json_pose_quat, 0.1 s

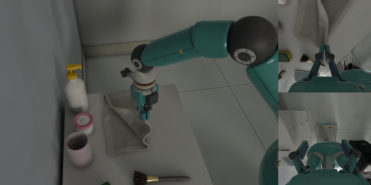R 438 25 1087, 0 0 -100, 0 -100 0, 96. L 307 569 888, 1 0 -100, 46 -89 0, 2. Camera -291 675 1584, 71 -11 -70, -16 -99 -1
{"right": {"position": [0.438, 0.025, 1.087], "rotation": [0.000, -1.000, 0.000, 0.001], "gripper": 0.096}, "left": {"position": [0.307, 0.569, 0.888], "rotation": [0.001, 0.972, 0.234, 0.003], "gripper": 0.002}}

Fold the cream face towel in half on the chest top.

{"left": {"position": [0.293, 0.596, 0.892], "rotation": [0.000, 0.973, 0.232, 0.002], "gripper": 0.000}}
